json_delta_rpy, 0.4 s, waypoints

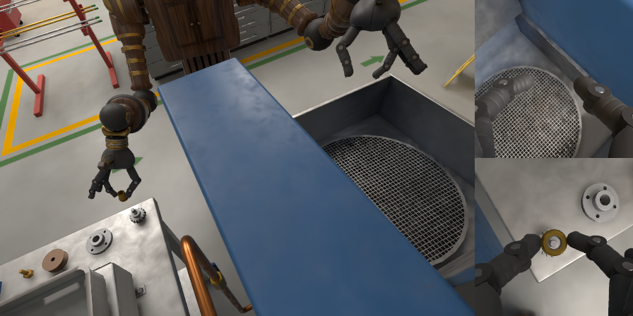R 675 -336 283, 50 -28 -82, -19 -96 21, 23, tips 0 -21 145, 23 78 145, 0 20 146, -23 78 145. L 722 338 569, 60 -34 -72, -55 -83 -6, 37, tips 0 28 145, 23 -99 133, 0 -27 146, -23 -101 131. Camera 1164 28 919, -63 1 -78, 18 97 -14

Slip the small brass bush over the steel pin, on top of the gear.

{"right": {"position": {"x": -7.7, "y": -13.7, "z": -65.0}, "rotation": {"roll": -0.8, "pitch": 0.2, "yaw": -3.9}, "grip": 0.07, "thumb": {"thumb_x": 0.0, "thumb_y": 9.7, "thumb_z": -2.8}, "index": {"index_x": 0.0, "index_y": -0.4, "index_z": 0.2}, "middle": {"middle_x": 0.0, "middle_y": -13.9, "middle_z": -4.2}, "ring": {"ring_x": 0.0, "ring_y": -0.1, "ring_z": 0.1}}, "left": {"position": {"x": -0.6, "y": 1.3, "z": -0.5}, "rotation": {"roll": 0.1, "pitch": 0.0, "yaw": -0.1}, "grip": 0.30, "thumb": {"thumb_x": 0.0, "thumb_y": -0.1, "thumb_z": -0.1}, "index": {"index_x": 0.0, "index_y": -3.4, "index_z": -3.4}, "middle": {"middle_x": 0.0, "middle_y": 0.2, "middle_z": 0.0}, "ring": {"ring_x": 0.0, "ring_y": -2.5, "ring_z": -2.4}}}
